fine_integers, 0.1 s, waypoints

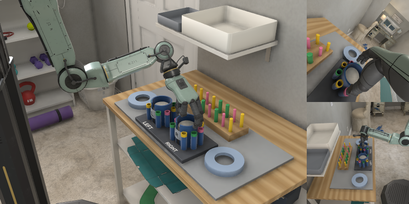R 553 -51 144, 1 1 -100, 39 -92 0, 99, tips 21 -4 149, 31 114 150, 8 115 150, -14 51 71. Base. Camera 259 -1115 857, 13 85 -51, 98 -17 -4
55306,-5145,14424,-30715,-6305,-206,9947,2083,-385,14881,3103,11445,15013,841,11498,14986,-1406,5065,7052,0,0,0

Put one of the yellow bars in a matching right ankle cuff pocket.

58127,-5098,17706,-30076,-9110,-235,10673,2011,-775,14820,3098,11826,15003,837,11879,14972,-1304,4811,7907,98,0,0
